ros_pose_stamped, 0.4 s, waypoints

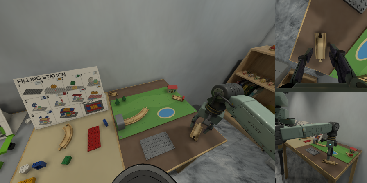R 567 -272 62, 0 1 -100, 55 84 1, 52. Base. Camera 240 13 554, 75 11 -65, 15 -99 0
pose: {position: {x: 0.5673, y: -0.2722, z: 0.0623}, orientation: {x: -0.286, y: -0.958, z: -0.004, w: 0.001}}
gripper: {position: 0.0523}
base: {forward: 0.0000, left: 0.0000, turn_left: 0.000}

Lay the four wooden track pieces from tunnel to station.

pose: {position: {x: 0.5690, y: -0.2759, z: 0.0196}, orientation: {x: -0.282, y: -0.960, z: 0.000, w: -0.001}}
base: {forward: -0.0001, left: -0.0003, turn_left: 0.000}
